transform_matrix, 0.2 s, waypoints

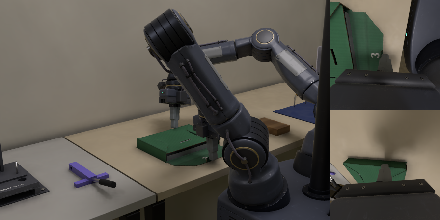R 511 65 43, -26 25 -93, -1 -97 -26, 0. L 260 120 23, -1 -10 -100, -100 3 1, 0. Base. Camera -638 997 551, 76 -59 -29, -62 -79 -2
right matrix: 0.966 -0.008 -0.258 0.511 0.059 -0.966 0.251 0.065 -0.251 -0.258 -0.933 0.043; gripper: 0.000
left matrix: -0.033 -0.999 -0.009 0.260 -0.995 0.034 -0.096 0.120 0.096 0.006 -0.995 0.023; gripper: 0.000
base: 0.000 0.000 0.000

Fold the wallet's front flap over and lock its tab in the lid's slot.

right matrix: 0.966 -0.006 -0.257 0.510 0.059 -0.967 0.246 0.065 -0.250 -0.253 -0.934 0.034
left matrix: -0.008 -1.000 0.000 0.264 -1.000 0.008 -0.005 0.119 0.006 0.000 -1.000 0.014
